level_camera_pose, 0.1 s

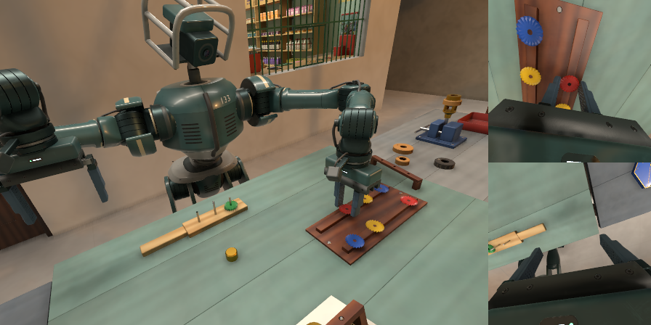R -356 250 357, 0 100 -1, -91 0 -42, 110. L 212 386 457, 1 100 0, -52 0 85, 35. Base. Camera 415, -4 47 88, 100 10 0
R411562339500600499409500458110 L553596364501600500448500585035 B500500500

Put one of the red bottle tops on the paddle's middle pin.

L552591364501600500448500585029
